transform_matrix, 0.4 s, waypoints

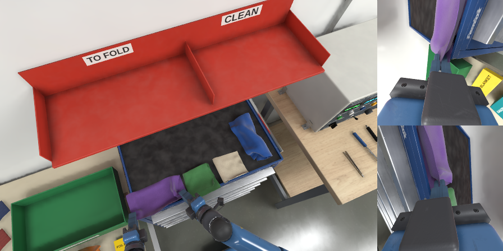R 555 137 25, 80 34 -50, 53 0 85, 2. L 543 354 32, 85 -7 -53, -53 0 -85, 6. Base. Camera 390 156 991, 42 -14 -90, -37 -93 -2
right matrix: -0.289 0.532 0.796 0.555 0.940 0.000 0.342 0.137 0.182 0.847 -0.500 0.025; gripper: 0.002
left matrix: -0.060 -0.531 0.845 0.543 -0.998 0.002 -0.069 0.354 0.035 -0.847 -0.530 0.032; gripper: 0.006
base: 0.000 0.000 0.000

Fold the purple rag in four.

right gripper: 0.000
left gripper: 0.004
